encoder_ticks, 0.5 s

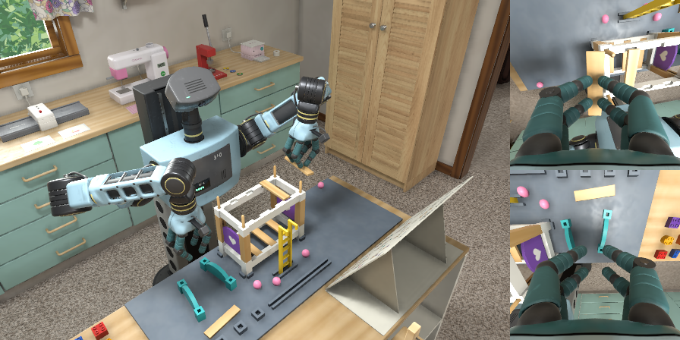R joints 147 54 -119 102 -56 103 -46, 411 -263 201, 0 -1 -100, -2 -100 1, 20, tips 19 -18 131, 19 18 131, -19 18 131, -19 -18 131. L joints 136 40 -96 90 -47 107 -39, 398 145 269, -5 -14 -99, -13 -98 14, 6, tips 19 11 129, 19 -11 130, -19 -11 129, -19 11 129. Torso joints 446. Base. Camera 1069 -591 923, -63 53 -57, 66 75 -4
3724,2665,691,3207,1409,3222,1524,20,19,-18,131,19,18,131,-19,18,131,-19,-18,131,3592,2500,956,3071,1516,3269,1600,6,19,11,129,19,-11,130,-19,-11,129,-19,11,129,446,0,0,2048

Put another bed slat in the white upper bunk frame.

3724,2666,692,3207,1410,3222,1524,20,19,-18,131,19,19,131,-19,19,131,-19,-19,131,3567,2433,951,3141,1551,3106,1764,0,19,0,124,19,10,119,-19,8,120,-19,-7,120,446,0,0,2048
